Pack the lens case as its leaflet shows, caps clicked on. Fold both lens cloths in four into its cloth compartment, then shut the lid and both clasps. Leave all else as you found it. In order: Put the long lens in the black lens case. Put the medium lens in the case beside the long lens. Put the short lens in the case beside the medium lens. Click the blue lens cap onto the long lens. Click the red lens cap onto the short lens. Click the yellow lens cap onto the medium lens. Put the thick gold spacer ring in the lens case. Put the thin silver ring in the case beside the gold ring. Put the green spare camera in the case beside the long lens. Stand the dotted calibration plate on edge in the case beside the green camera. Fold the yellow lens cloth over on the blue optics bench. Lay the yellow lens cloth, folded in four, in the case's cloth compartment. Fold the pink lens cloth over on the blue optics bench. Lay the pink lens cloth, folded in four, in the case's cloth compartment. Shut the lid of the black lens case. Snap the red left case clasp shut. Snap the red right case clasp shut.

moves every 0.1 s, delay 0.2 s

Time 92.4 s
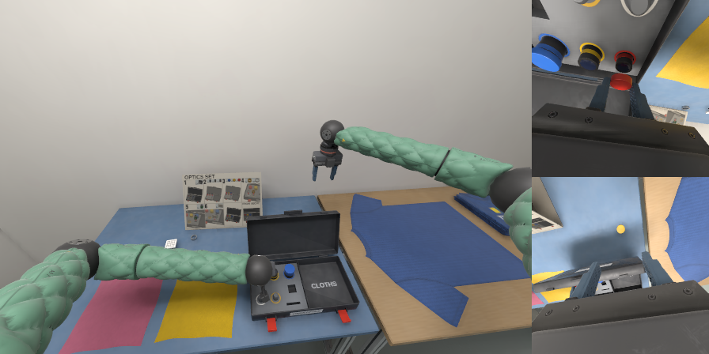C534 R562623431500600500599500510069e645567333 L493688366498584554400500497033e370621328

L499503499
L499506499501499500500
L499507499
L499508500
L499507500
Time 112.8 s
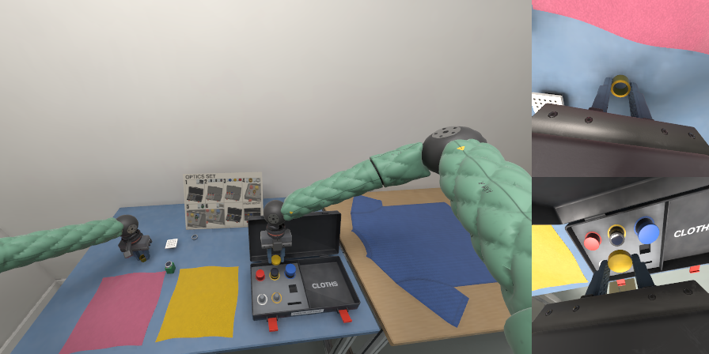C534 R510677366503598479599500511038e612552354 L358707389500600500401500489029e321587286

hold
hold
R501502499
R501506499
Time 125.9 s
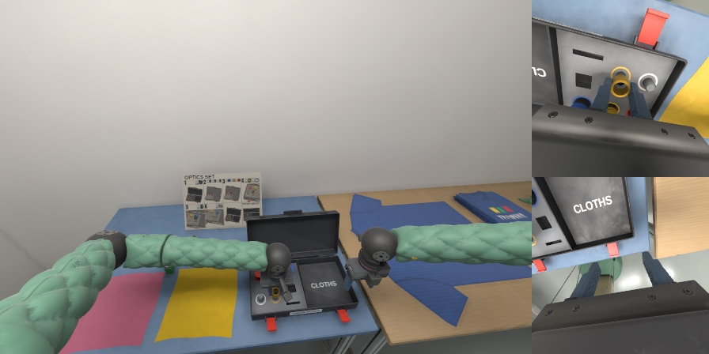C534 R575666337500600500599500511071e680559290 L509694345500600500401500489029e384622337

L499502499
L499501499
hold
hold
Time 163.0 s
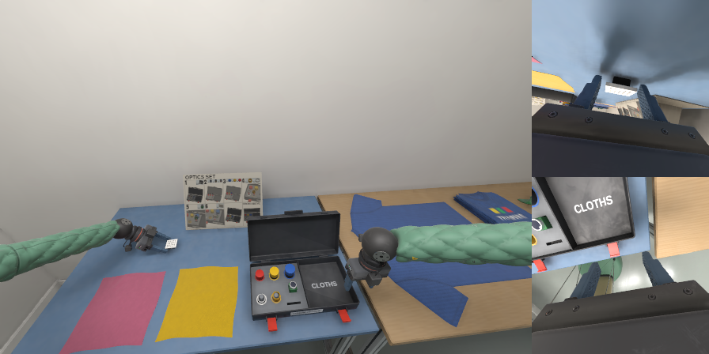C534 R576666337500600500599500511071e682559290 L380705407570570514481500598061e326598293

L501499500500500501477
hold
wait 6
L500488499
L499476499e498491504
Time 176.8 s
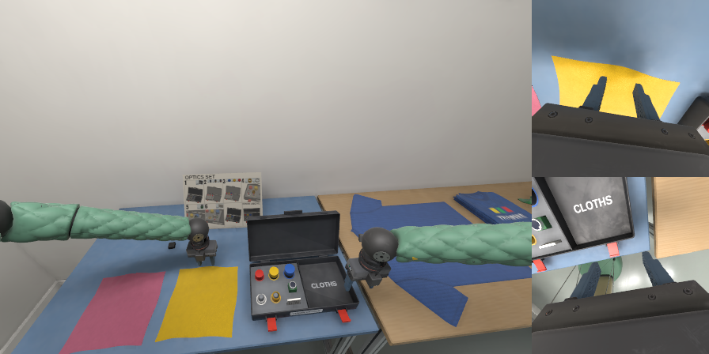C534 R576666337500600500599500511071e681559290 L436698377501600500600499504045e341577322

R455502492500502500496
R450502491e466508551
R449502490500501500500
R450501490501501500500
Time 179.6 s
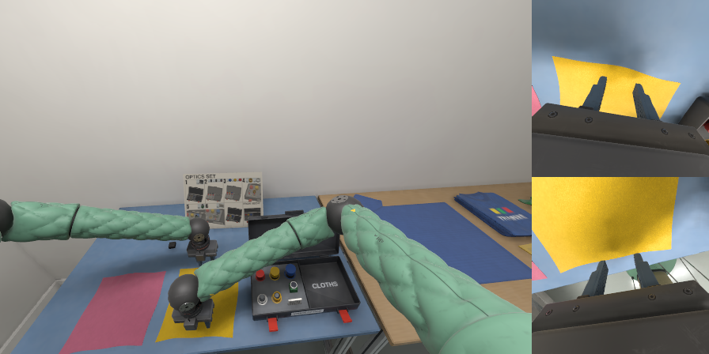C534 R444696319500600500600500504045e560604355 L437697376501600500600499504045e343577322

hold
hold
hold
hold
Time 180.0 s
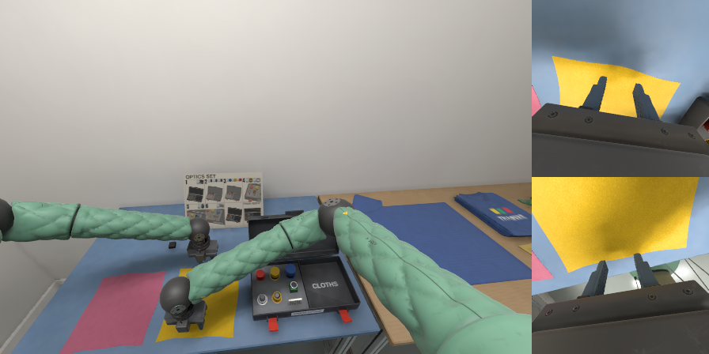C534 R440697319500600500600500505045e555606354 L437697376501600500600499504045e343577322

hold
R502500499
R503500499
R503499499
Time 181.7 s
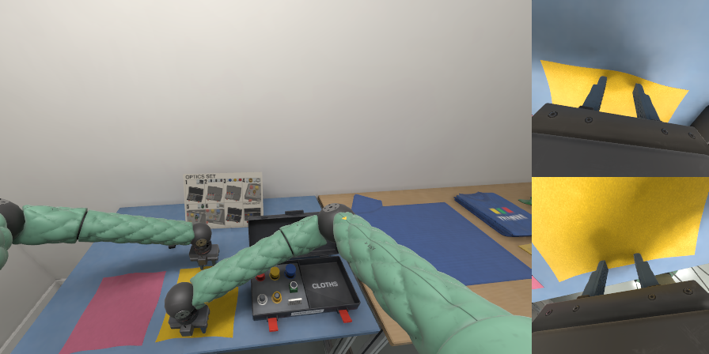C534 R441706319500600500600500505045e555610353 L437705376500600500600500504045e346581324

L500501499500500501500
R501502499500500500497
R501502499500500500496 L501500500500500500497
R501502499500500500509 L501500499500500500496
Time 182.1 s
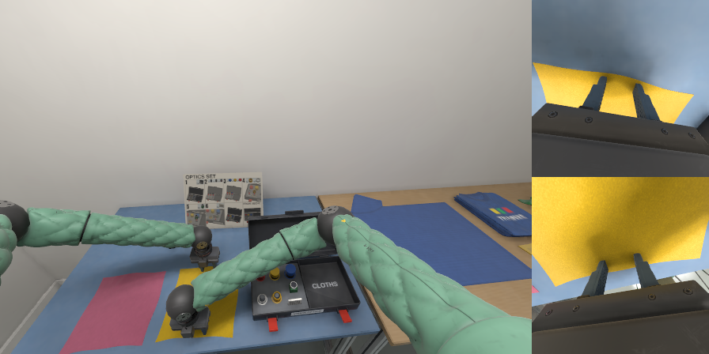C534 R441708319500600500600500505045e555611352 L437708377500600500600500504045e346583324

L501499499500500500509
Le505500505
hold
hold
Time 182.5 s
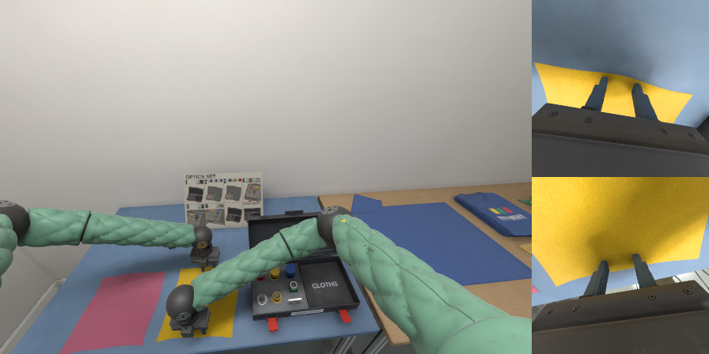C534 R440708319500600500600500505043e554611352 L437708377500600500600500504041e346583325

hold
R501501500500501500495 L500500499500500500494
R501501500500501500490 L500500499500500500490
R502501499500500500500
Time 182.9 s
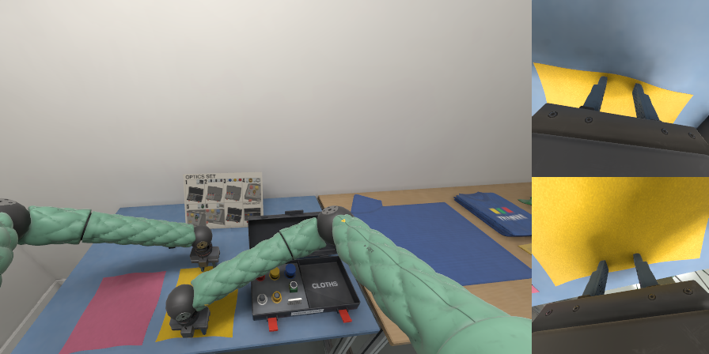C534 R440708319500600500600500505044e554611352 L437708377500600500600500504044e347582325

R502501499500500500497 L501500499500500501497
hold
hold
R501501499500500500496 L501500499500500500495
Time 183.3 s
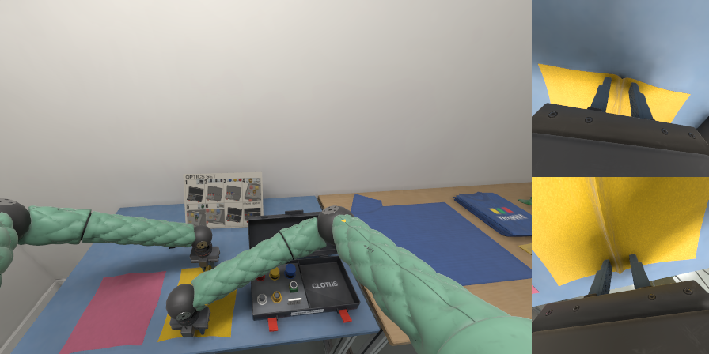C534 R441708319500600500600500504031e555611352 L437708377500600500600500504031e347582325

hold
hold
R501501499500500500493 L500500498500500500494
hold
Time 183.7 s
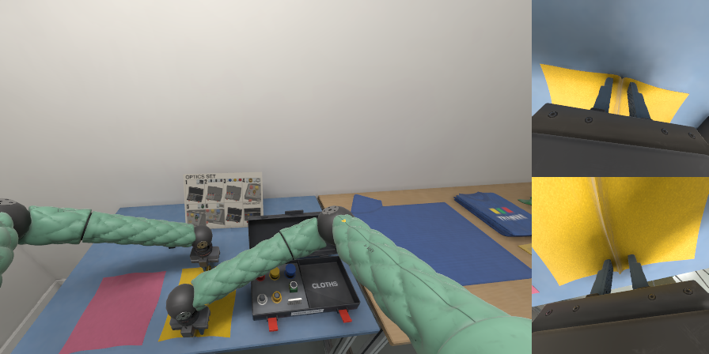C534 R441708319500600500600500504027e555612352 L437708377500600500600500504026e347582325

hold
R501501499501500500494 L501500499500500500494
hold
R501501499500500500494 L501500499500500501494
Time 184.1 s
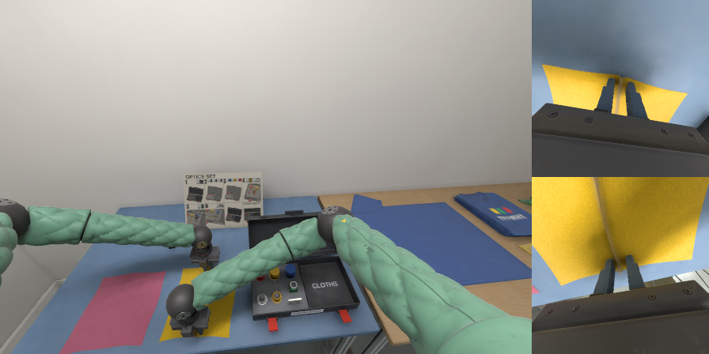C534 R441708319500600500600500504015e555612352 L437708377500600500600500504014e347582325

hold
hold
hold
R501501499500500500495 L500500499500500500495
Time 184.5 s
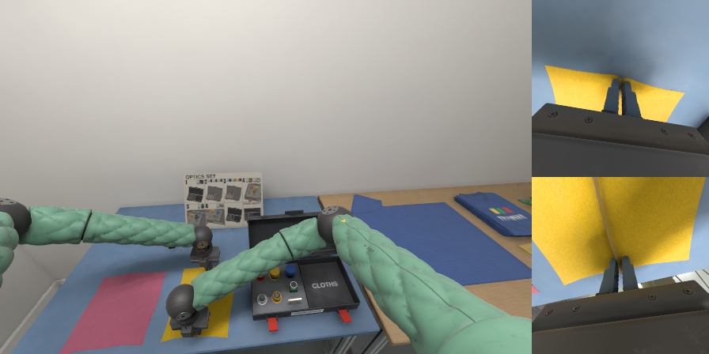C534 R440708319500600500600500504008e554611352 L437708377499600500600501504007e347582325

hold
hold
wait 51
R502496499 L501495499
R502490499 L501490499
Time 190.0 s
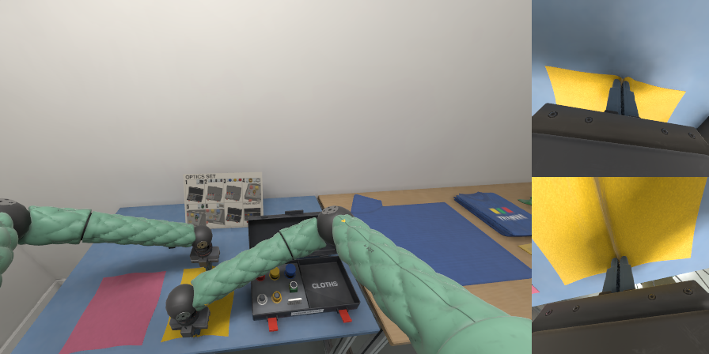C534 R440708319500600500600500504002e554611352 L437708377500600500600500504002e347582325

R501482499 L501482499
R501476499 L501476498
R501474499 L501473498
R501474498 L501474499
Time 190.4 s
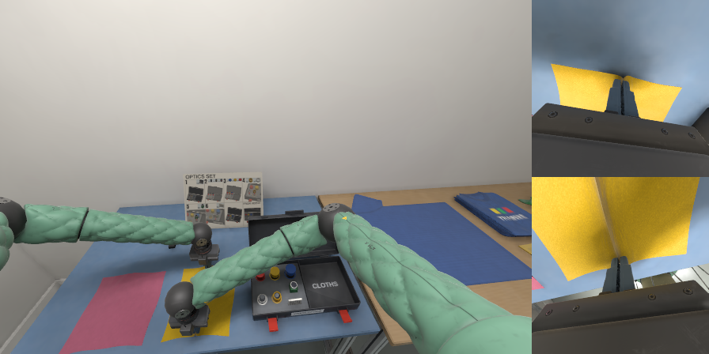C534 R441704319500600500600500504002e555609353 L437704376500600500600500504002e346580324

R500474499 L501474499
R500474499 L501474499e498489500
R501475499 L501474499e498488500
R501474499 L501474499e498488500
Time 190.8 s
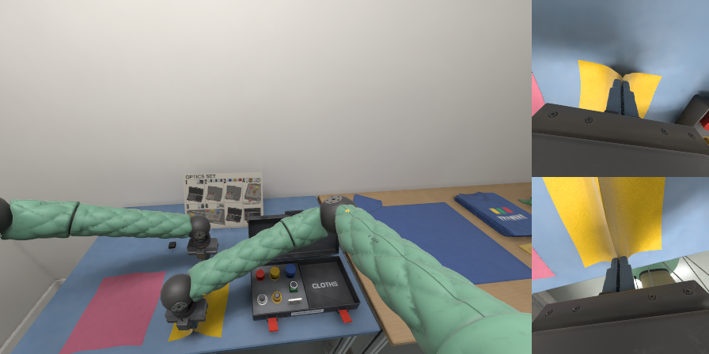C534 R441693319500600500600500504002e556604355 L437693377500600500600500504002e343576322

R501474499 L501474499
R501476498 L501476498
R501480499 L501480499
R501487499 L501487499
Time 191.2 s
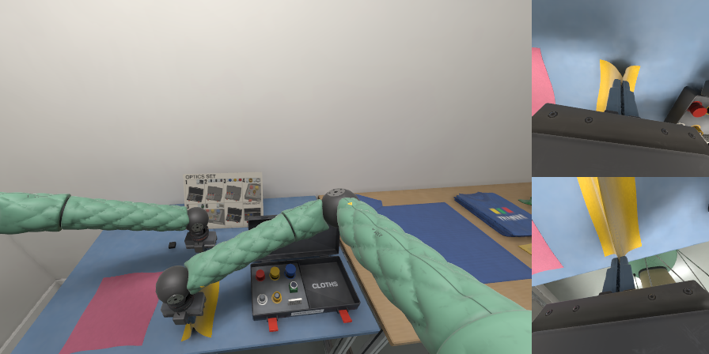C534 R441683319500600500600500504002e556599357 L438683376500600500600500504002e341570321

R501494499 L501493499
R501497499
hold
hold
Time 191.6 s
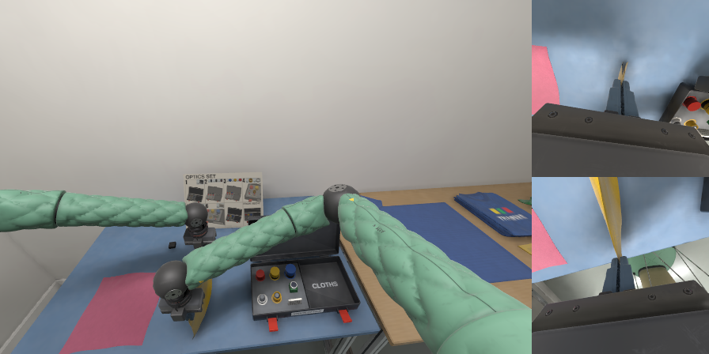C534 R441679319500600500600500504002e557595358 L437679377500600500600500504002e340568320

hold
hold
hold
L502498498
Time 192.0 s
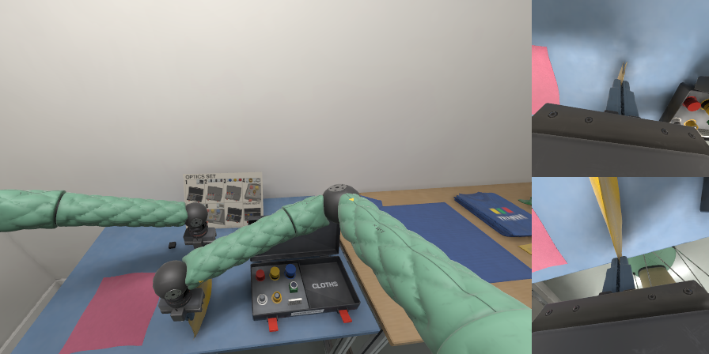C534 R441679319500600500600500504002e557595358 L437679377500600500600500504002e340568320

hold
hold
hold
hold
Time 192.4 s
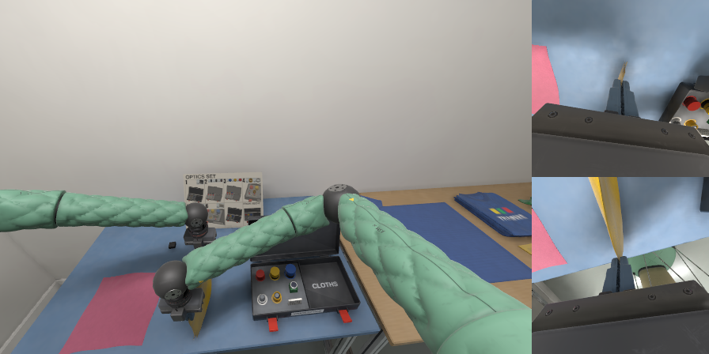C534 R441679319500600500600500504002e557595358 L438679376500600500600501504002e340568320

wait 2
R503499499 L504499499
R507499499 L507499499
R512499500 L512498500
R516499500 L516498500
R519499500 L520498500
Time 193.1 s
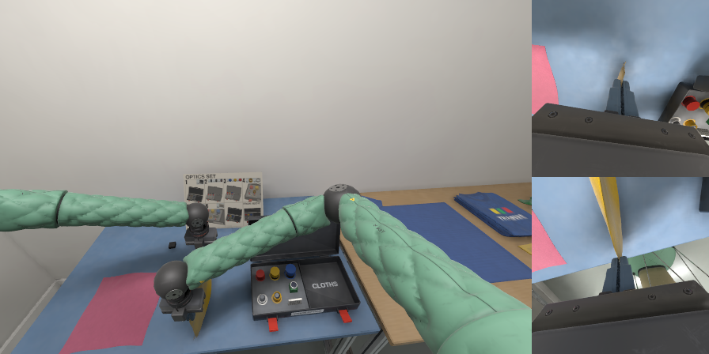C534 R442679319500600500600500504002e558595358 L439679376500600500600500504002e341568321

R520498500 L520499500
R519498500 L519499500
R517498500 L518499499
R513499499 L514498499e511500511
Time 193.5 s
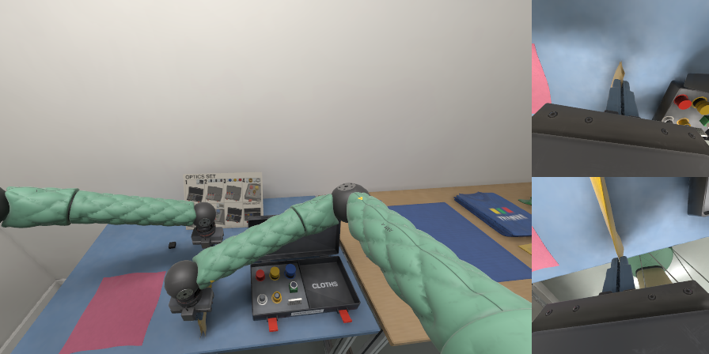C534 R449679319500600500600500504002e564594358 L445679377499600500600501504002e344569325

R509499499500500499500 L508498500e509502508
R502501498500500498500 L502500500500500498500e503503502
R496504499500500497500 L496504498500500497500
R492506498500500496500 L492505498501500496500
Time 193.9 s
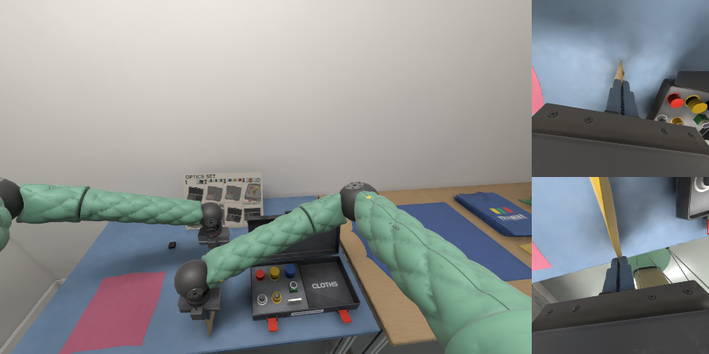C534 R454679320500600500600500504002e569594358 L451679377499600500600501504002e348569329

R492507498501500496500 L492506498501500496500
R492507498501500496500 L491507498500500495500
R491508499501500495500 L491508498500500495500
R490508499500500494500 L490509498500500494500
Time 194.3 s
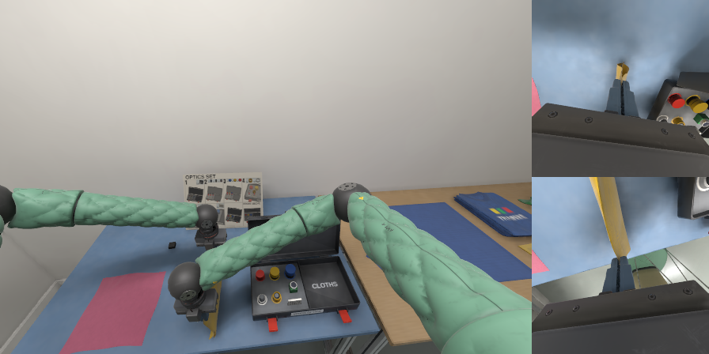C534 R451682319505600500600495504002e563594358 L448682377505600500600495504002e345571325

R489508498500500494500 L489509499501500494500
R488509498501500494500 L488510499501500494500
R487510498501500494500 L488510498501500494500
R487511498501500493500 L487510498501500493500
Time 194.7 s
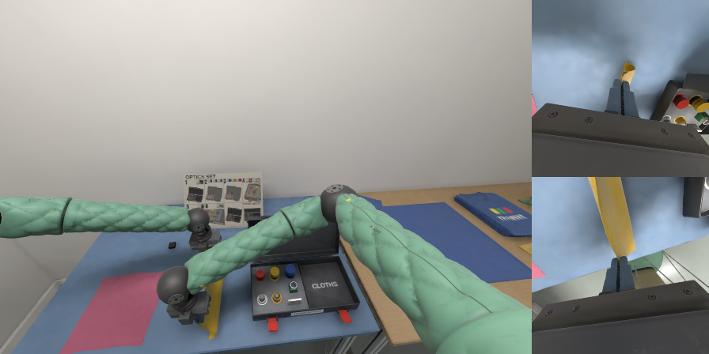C534 R447686319513599500599487504002e554596358 L444686377513599500599487504002e340574320

R488511498500500493500 L487510498500500493500
R487511498500500493500 L487510498500499493500
R487510498501500494500 L487510498501499493500
R487510498501500494500 L487511498501500493500
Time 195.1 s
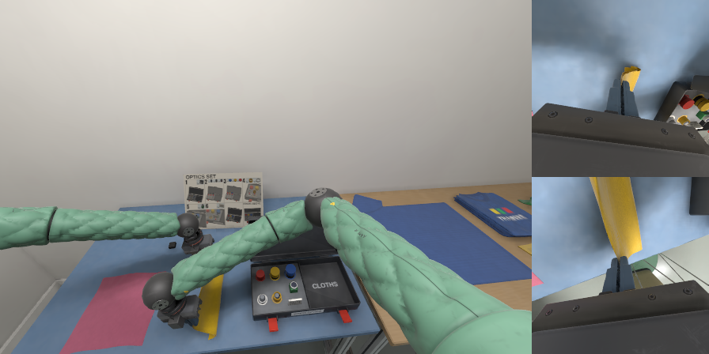C534 R442691319523597501597477504002e543598356 L439691376522598501598478504002e335576313

R488510498501500493500 L488511498501500493500
R487510498501500493500 L487510498500500493500
R487510498501500494500 L487510498500500493500
R488510498500500494500 L488509499501500494500e497505494
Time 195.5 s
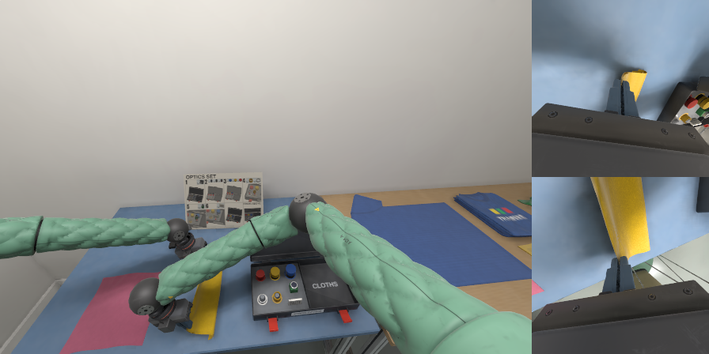C534 R436696319532595502595468504002e532600353 L433696376531595502595468504002e331579307

R489510499500500494500 L489509498501500494500e497505494
R489509499501500494500 L490508498501500494500e497508493
R490508498501500495500 L490509498500500495500
R490507498501500495500 L491507499500500495500
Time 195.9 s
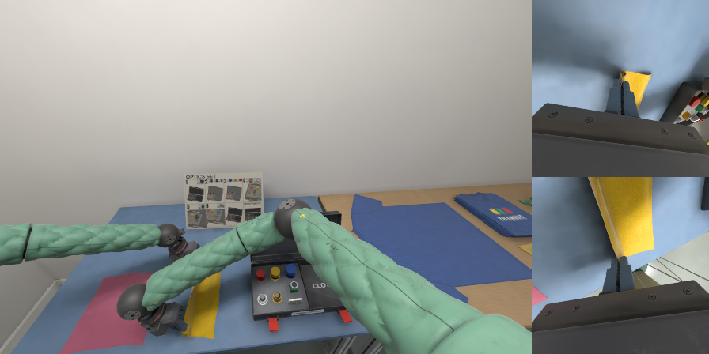C534 R431700319541591502591459504002e522603349 L428700376540592503591460504002e329580302

R492506499500500496500 L491506498500500495500
R492505498500499496500 L492506498501500496500
R495504499501499497500 L494504498501500497500
R496502498501500498500
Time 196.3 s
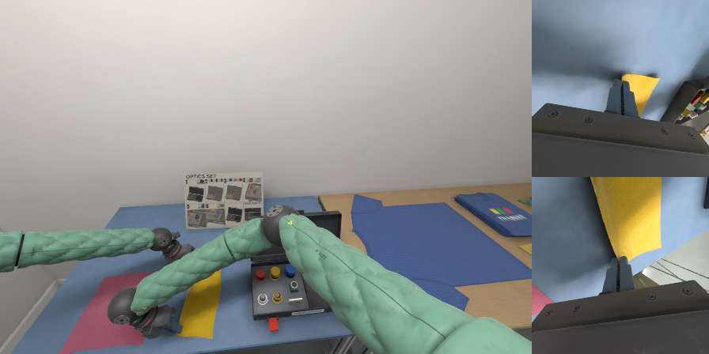C534 R427704318547588503588452503002e513605345 L424704376547588502588453504002e327583298

L500499499500500499500
R501499499
L501499499
hold
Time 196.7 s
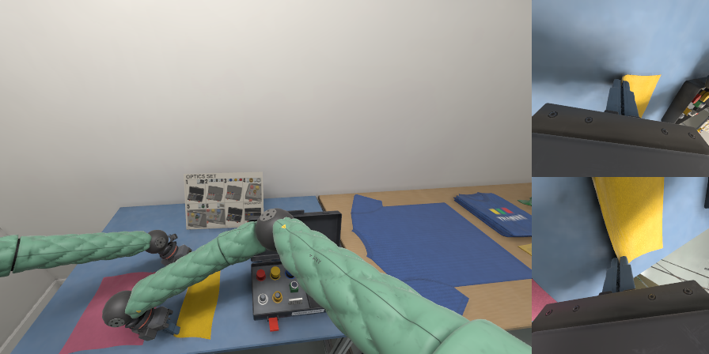C534 R425705318550586503586449503002e510606343 L422705376550587503587450504002e327584297

hold
R501498499500500500516 L501498498500500500516
hold
L501498499
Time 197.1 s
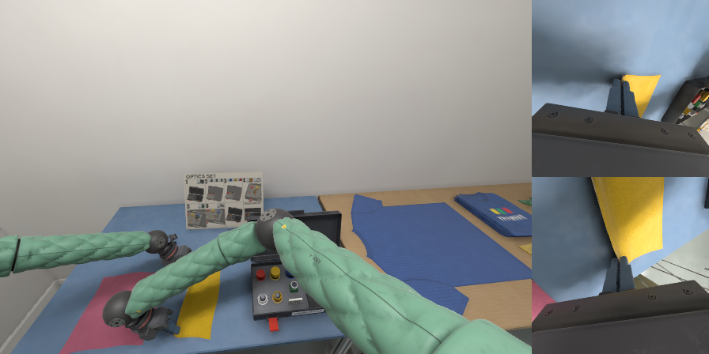C534 R425705318550586503586450503002e510606343 L422705376550587503587450504002e326584297

hold
L501498499
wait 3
R497493499 L498493499
R494487499 L495487498
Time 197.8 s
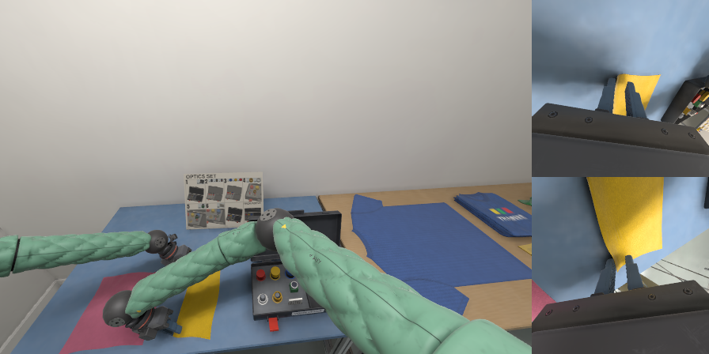C534 R425705318550586503586449503018e510606343 L422705376550587503586450504018e326584296

R490480498e493497497 L490480498
R489477499500499500503e495502496 L489477497500499501503
R493478502499495502500e498500499 L491478495499497501500
R499483506498491503505 L494482492497493502505
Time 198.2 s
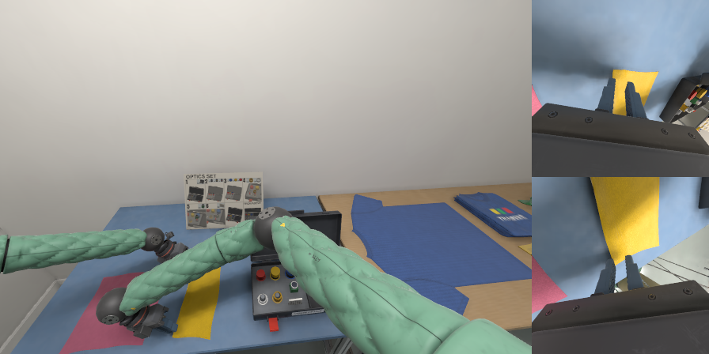C534 R422700318550586503586450503018e509604343 L419700375550587503587450504018e325582294

R505489509497487504500 L497489491496489502500
R508494511497485505500 L500493492495486503500
R511496511497483505500 L500496490494484503500
R511497511496483506504 L502496489494483503504
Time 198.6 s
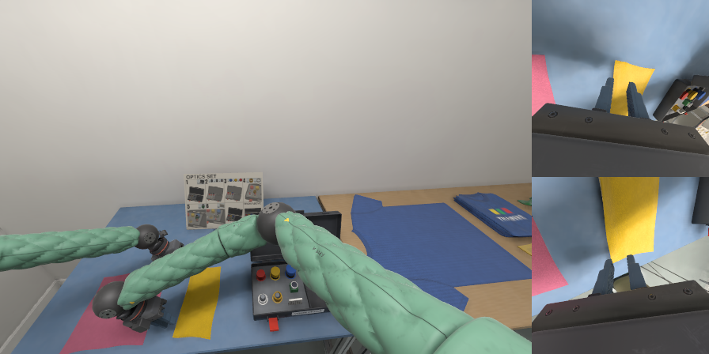C534 R422694321546589507587454517023e511602345 L416694373547588505587453516023e322578289

R511497511496483506500 L501496488494483503500e500496501
R511497511496483505500 L502496489494484503500
R511497511497483505500 L502496489494484503500
R511497511497483505503 L502497488494484503503
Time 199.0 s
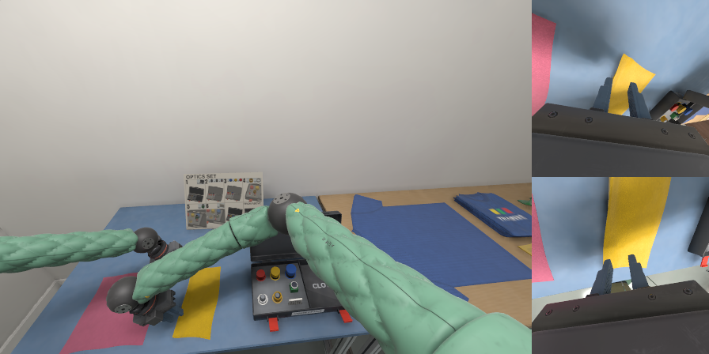C534 R425694326536593512583462540027e518597350 L416693369542590508582459540027e320576287

R512497511497483506500 L501497487495484503500
R511497511496483506500 L501497488495484503500
R511498511496484505500 L502497488494484503500
R511497510496484505504 L503497488494484503504
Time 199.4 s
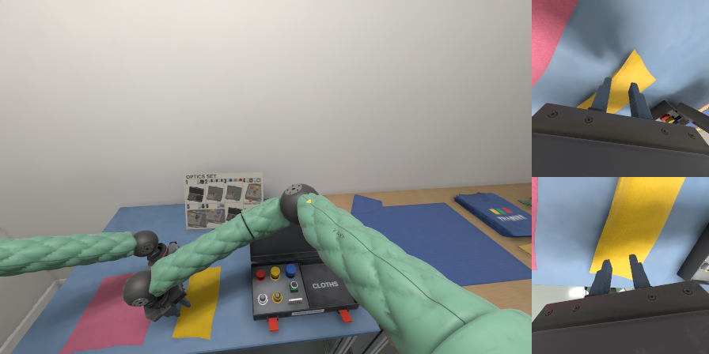C534 R430693331525596515573471561030e527592354 L416693365536593510572466561030e319574286

R512497511497483506500e523497506 L502497488494483503500
R511497510497483506500e523498505 L502497488494484503500
R511497510496483505500e523497505 L502497488494484504500
R511496510496483505504e521497504 L502497487494484504504
